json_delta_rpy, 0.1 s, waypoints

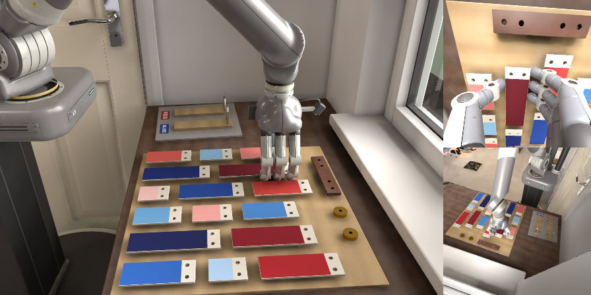R 630 -65 32, 0 -1 -100, 8 -100 1, 47, tips 0 -36 176, 30 34 178, 0 34 178, -30 34 178. Camera 549 -877 548, -5 86 -50, 100 4 -2

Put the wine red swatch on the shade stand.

{"arm": {"position": {"x": 0.5, "y": 0.8, "z": 19.4}, "rotation": {"roll": 0.4, "pitch": -0.3, "yaw": -0.4}, "grip": 0.21, "thumb": {"thumb_x": 0.0, "thumb_y": 4.6, "thumb_z": -0.5}, "index": {"index_x": 0.0, "index_y": -2.4, "index_z": -0.5}, "middle": {"middle_x": 0.0, "middle_y": -2.5, "middle_z": -0.5}, "ring": {"ring_x": 0.0, "ring_y": -2.5, "ring_z": -0.5}}}
